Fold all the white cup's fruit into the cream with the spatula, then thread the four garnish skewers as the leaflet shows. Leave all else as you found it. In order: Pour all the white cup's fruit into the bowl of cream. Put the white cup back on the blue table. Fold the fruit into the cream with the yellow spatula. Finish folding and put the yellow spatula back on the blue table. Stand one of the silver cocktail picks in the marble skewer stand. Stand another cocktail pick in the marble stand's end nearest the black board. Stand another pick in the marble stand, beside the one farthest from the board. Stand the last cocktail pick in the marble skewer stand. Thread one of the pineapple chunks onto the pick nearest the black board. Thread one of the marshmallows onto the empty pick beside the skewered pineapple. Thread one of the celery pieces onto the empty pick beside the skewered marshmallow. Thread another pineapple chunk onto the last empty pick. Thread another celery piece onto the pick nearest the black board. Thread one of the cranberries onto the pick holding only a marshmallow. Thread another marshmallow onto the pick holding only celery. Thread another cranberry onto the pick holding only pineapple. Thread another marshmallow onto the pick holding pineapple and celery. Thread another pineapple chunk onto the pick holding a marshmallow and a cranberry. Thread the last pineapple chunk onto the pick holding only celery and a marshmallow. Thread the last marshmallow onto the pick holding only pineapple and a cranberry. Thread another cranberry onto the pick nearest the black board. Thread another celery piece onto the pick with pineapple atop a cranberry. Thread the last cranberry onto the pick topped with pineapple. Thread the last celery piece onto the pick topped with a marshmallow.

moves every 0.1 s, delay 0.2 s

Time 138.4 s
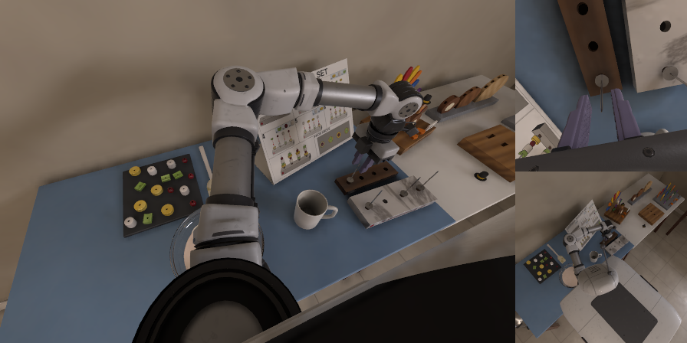C552 R577627353499600500534500406025e489555337 E478552

R499506500
R500502500
hold
R500500500500500500475
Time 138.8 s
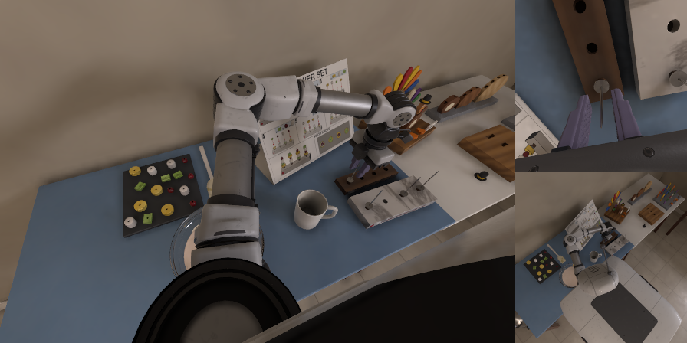C552 R577630353499600500534500406025e489557337 E478552

hold
hold
hold
hold
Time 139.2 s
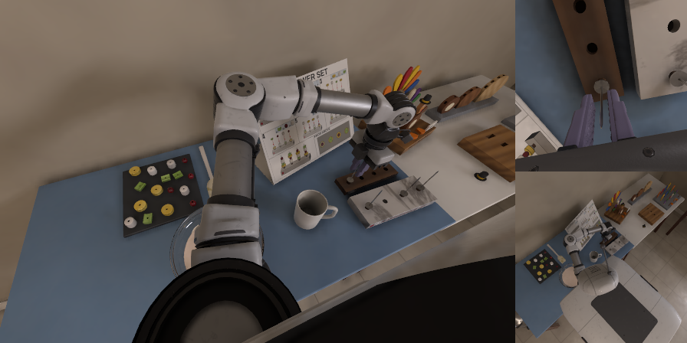C552 R577630353499600500534500406003e489557337 E478552

hold
hold
hold
R500495500
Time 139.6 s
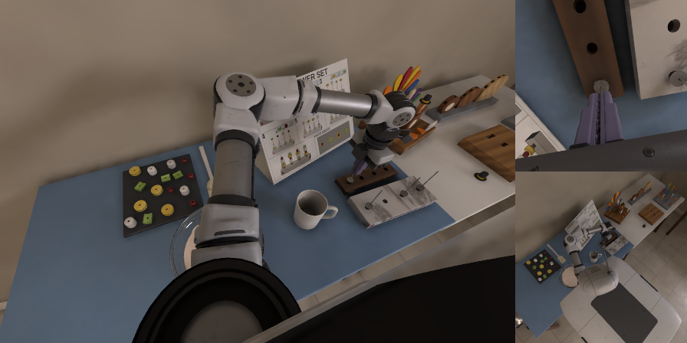C552 R577630353499600500534500406002e489557337 E478552

R500489500
R501480499
R503474497
R509477490
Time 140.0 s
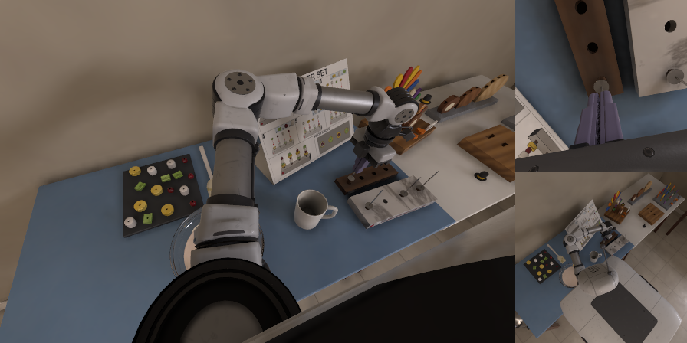C552 R577624353499600500534500406002e489555337 E478552

R516486481
R525494472500501499500
R531498466
R530500466
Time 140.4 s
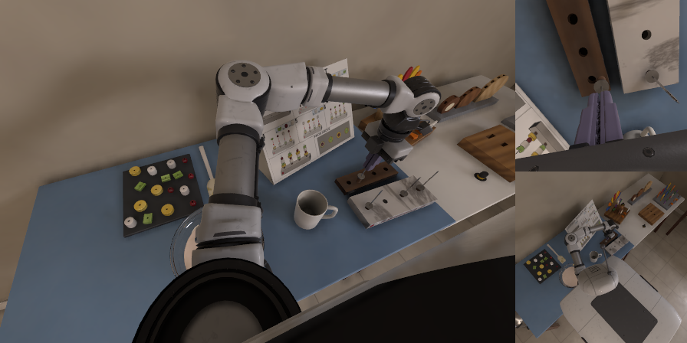C552 R584619346500600500534500406002e494551336 E478552

R525500471
R517500479
R510500487
R505500494
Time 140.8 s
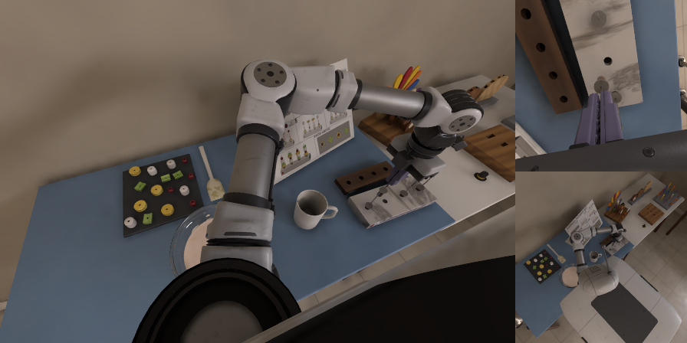C552 R594619334500600500533500406002e504550335 E478552

hold
hold
hold
R504503502
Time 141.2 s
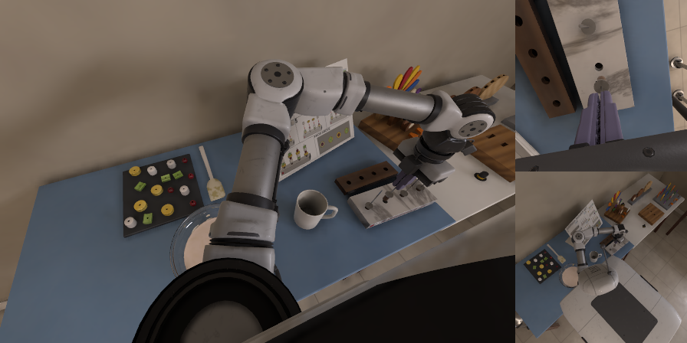C552 R596619332500600500533500406002e505550335 E478552

R509506504
R509509504
R507510503
R504507501
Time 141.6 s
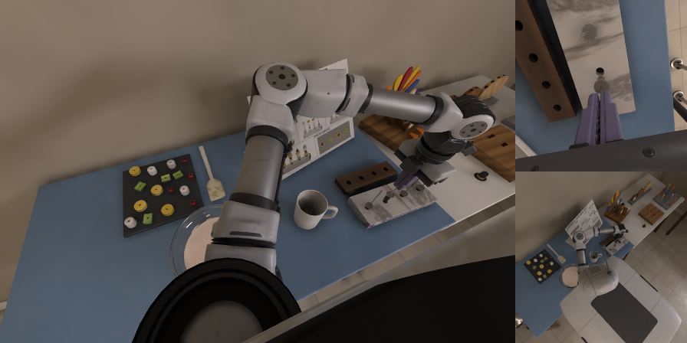C552 R599622333500600500533500406002e508552335 E478552

R501503501
hold
hold
hold
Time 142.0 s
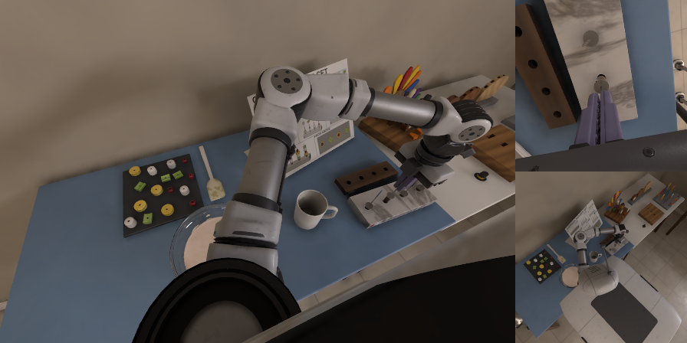C552 R599623334500600500533500406002e509553335 E478552

R500502499500499500500
R500505499
R500506499
R500506500
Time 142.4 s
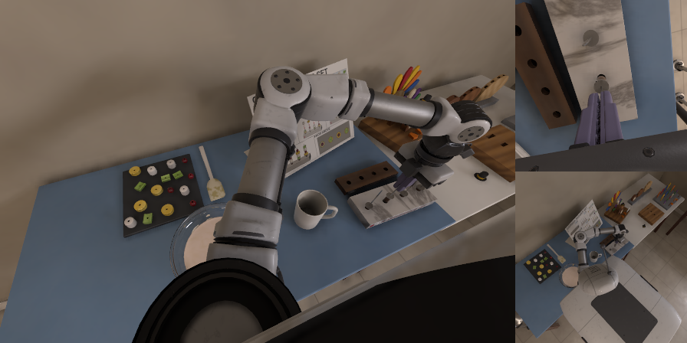C552 R599624333500600500534500406002e509554335 E478552

R500506500
R500506500499500500500
R500505500
R500506500
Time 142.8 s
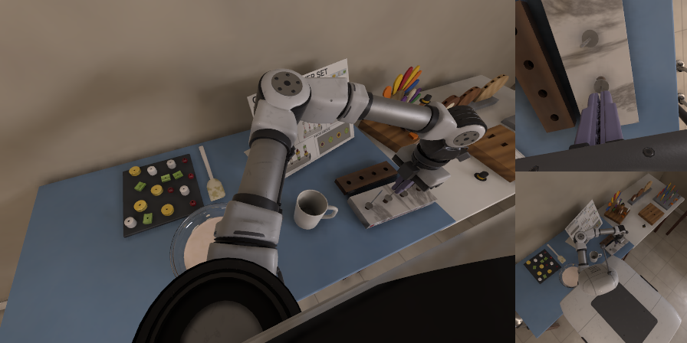C552 R599627333500600500534500406002e509555335 E478552

R500506500
R500506499
R500500500
hold
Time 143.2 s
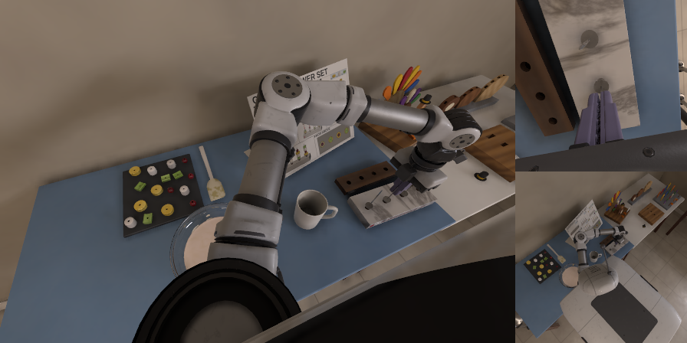C552 R599628334500600500534500406002e509556336 E478552

hold
hold
hold
hold
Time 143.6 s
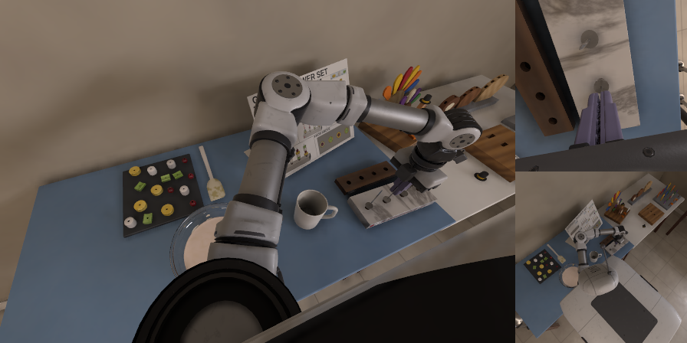C552 R599628334500600499534499406002e509556336 E478552

R500500500500500500523
hold
hold
hold
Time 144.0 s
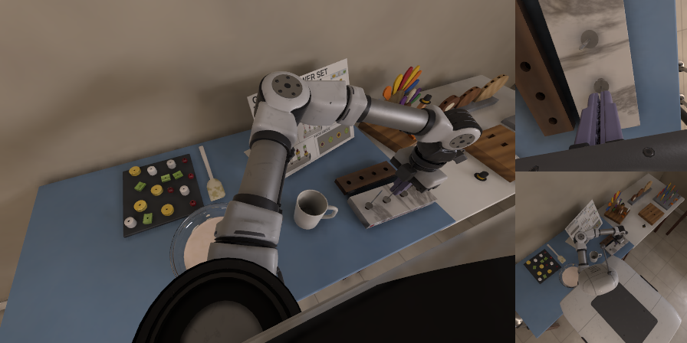C552 R599628334500600499534499406004e509556336 E478552

hold
hold
hold
R500496499
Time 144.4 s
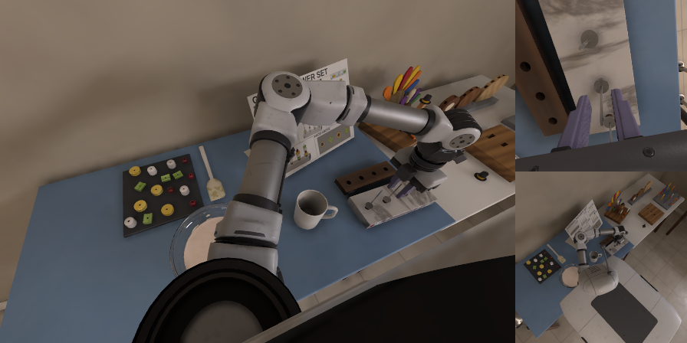C552 R599628334500600499534499406025e509556336 E478552

R500489499
R500479500
R499468501500500500521
R493468503
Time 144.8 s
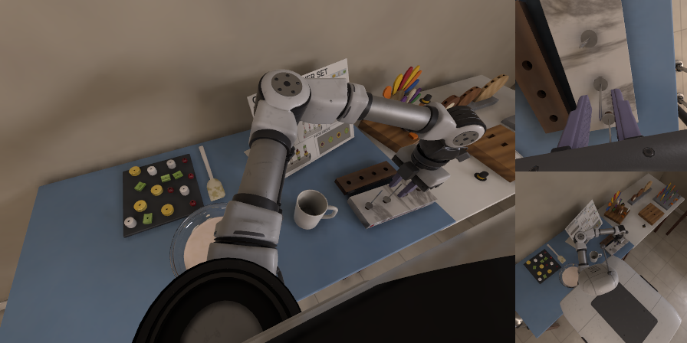C552 R599624333500600499534499406025e509554335 E478552

R482477506
R467488511
R452495516
R442499517
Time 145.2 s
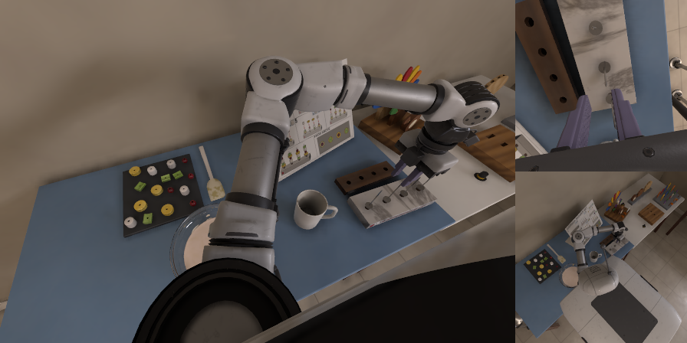C552 R592614336500600500534499406041e501548335 E478552

R437501516
R435501513500500501500
R434502509
R434503505
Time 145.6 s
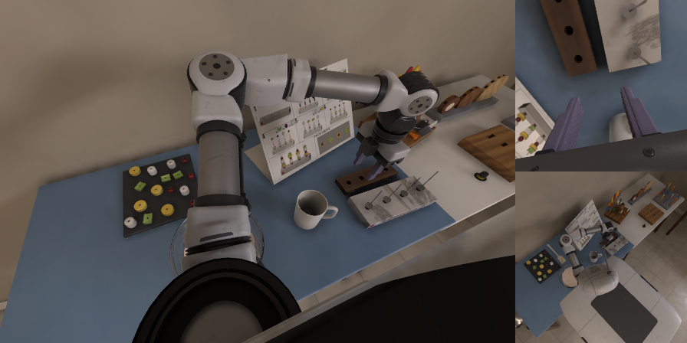C552 R562613343500600500534500406046e475546333 E478552

R433503501
R433504499
R433504498
R434504498
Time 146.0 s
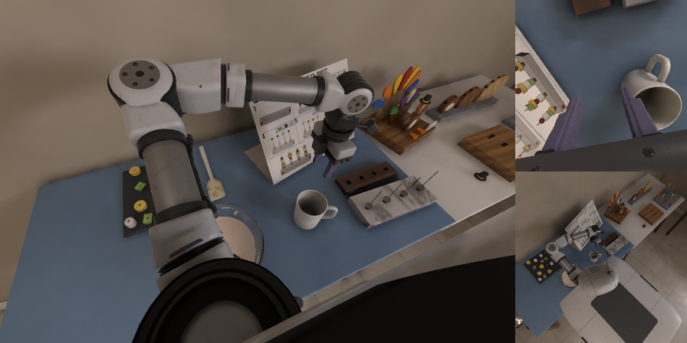C552 R537615344500600500534500406046e449546323 E478552

R434504497
R433504497
R433504497
R433504496e461511450
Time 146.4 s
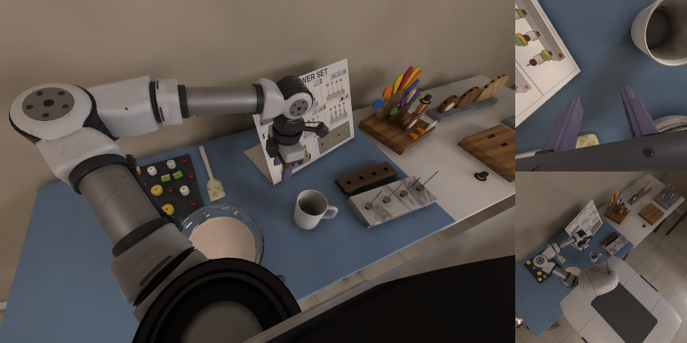C552 R509616342500600501534500406046e427548304 E478552

R434506495
R435508493
R435510491
R435512489
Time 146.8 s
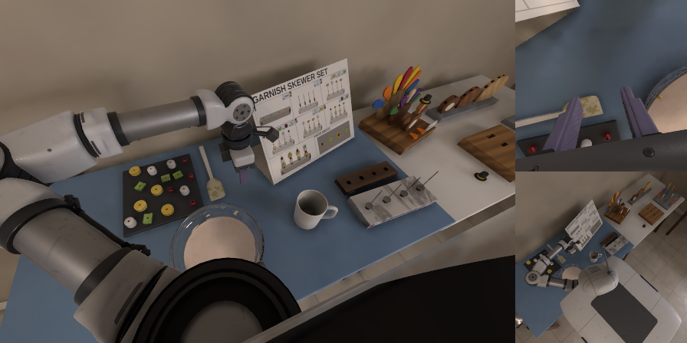C552 R477619340500600501534501406046e412553282 E478552

R436514487
R437516485
R438518483
R444518482
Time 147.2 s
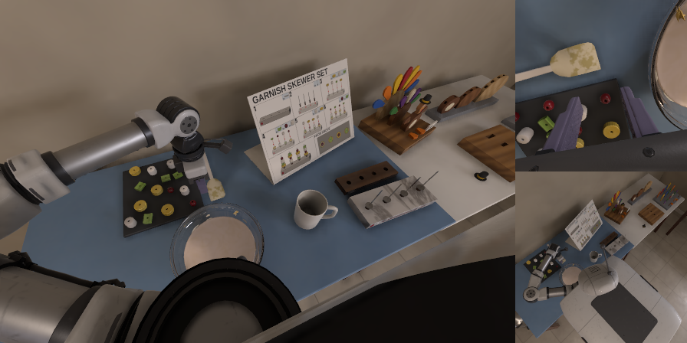C552 R450626334500600501534501406046e405557259 E478552

R452517483
R465513487
R477509491
R488504495
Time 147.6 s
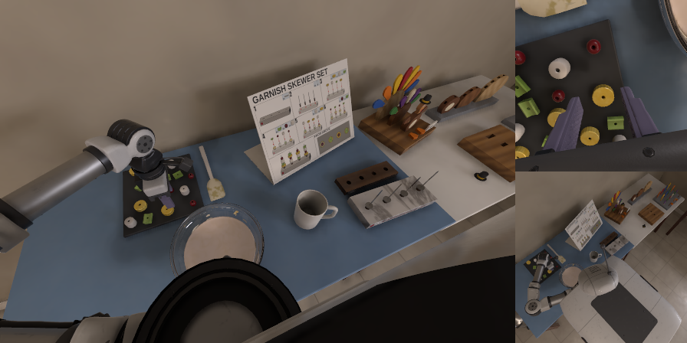C552 R432632328500600501534501406046e403562243 E478552

R495502498499500500500
hold
R501500501
hold
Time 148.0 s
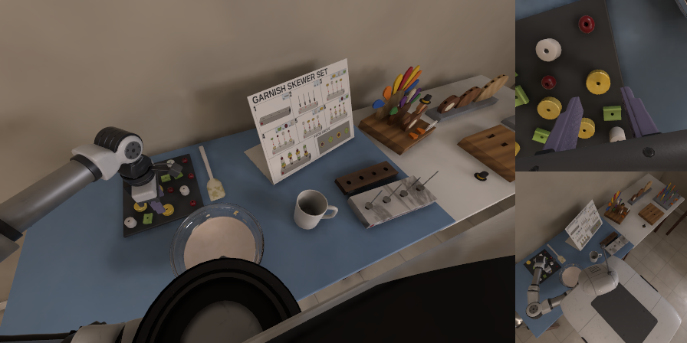C552 R430633327500600500534500406046e404562241 E478552

R501504501
R502511502
R502518503500501500500
R502524503
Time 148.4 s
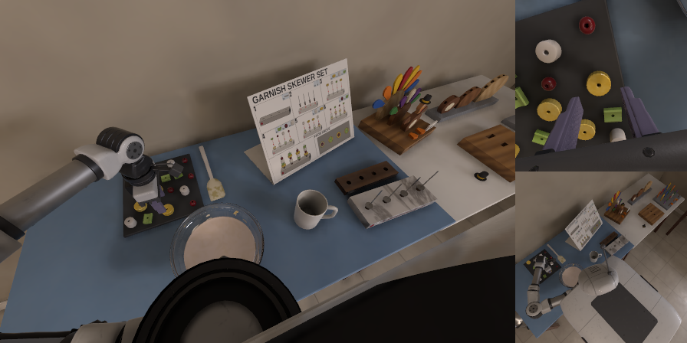C552 R430635327500600500534500406046e403563242 E478552

R501525502
R500521501
R500513500
hold
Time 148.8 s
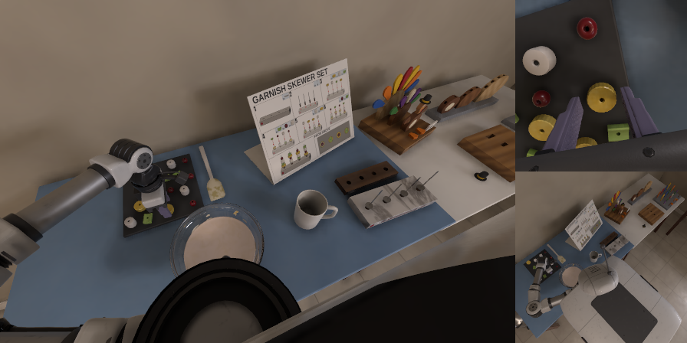C552 R431645328500600500533500406046e403568244 E478552

R500501500500500501500
R500500500500500501497
hold
hold
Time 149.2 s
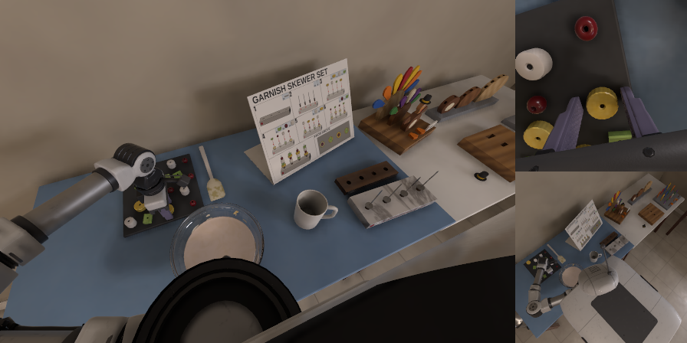C552 R431646328499600500533500406046e403569244 E478552

hold
R500500500500500500497
hold
R500500500500500500497
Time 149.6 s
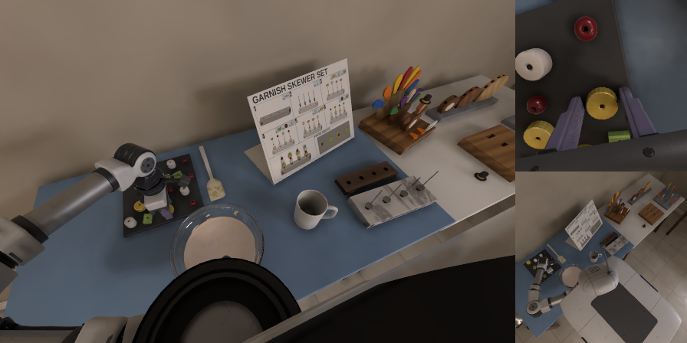C552 R431646328499600500533500406040e403568244 E478552

hold
R500500500500500500497
hold
R500500500500500500497
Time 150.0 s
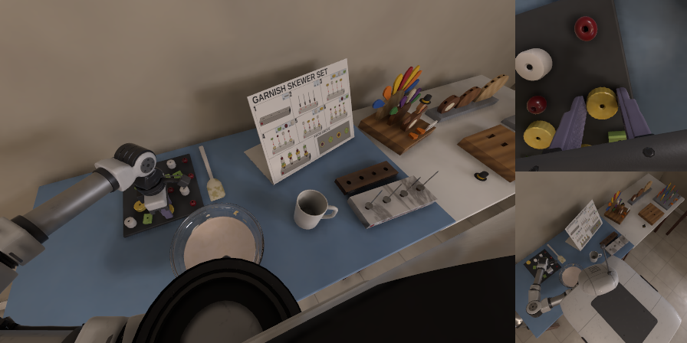C552 R431646328499600500533500406035e403568244 E478552

hold
hold
hold
R500493500
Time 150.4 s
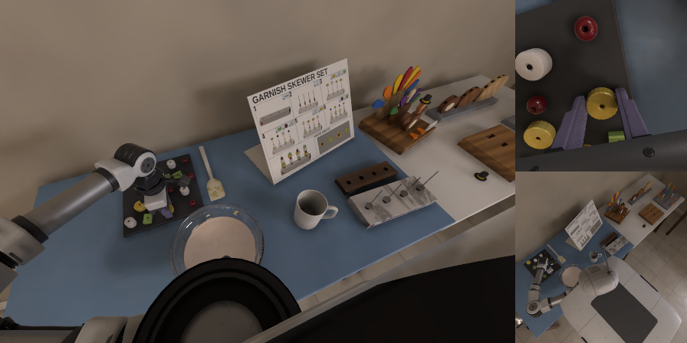C552 R431646328499600500533500406034e403568244 E478552

R501484500e500495496
R503472501
R507464503
R521463507
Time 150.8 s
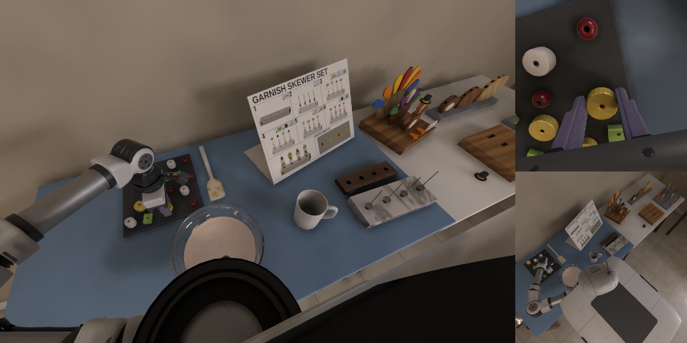C552 R432637328499600500533500406034e403566243 E478552

R537467511
R549472515
R557475516
R562478513500500499500
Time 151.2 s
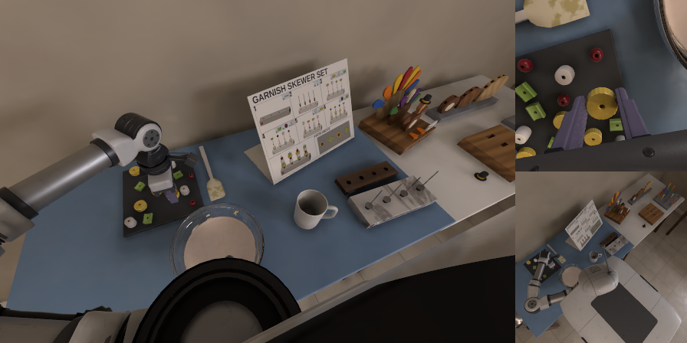C552 R445625333499600500533500406034e404558252 E478552

R564481509
R565485502
R566490497
R566493492
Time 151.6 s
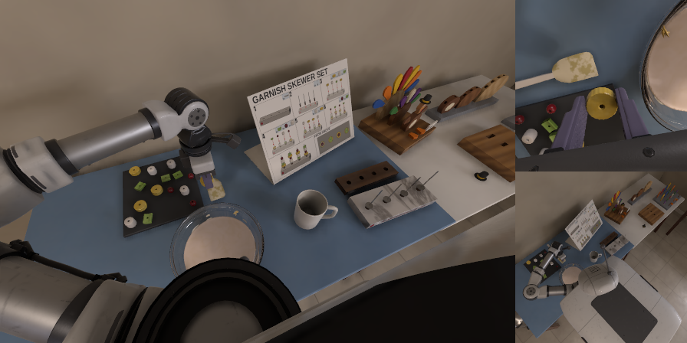C552 R472617336499600500533500406034e409551272 E478552

R566495489
R566496488
R566497488
R566497487e540498552
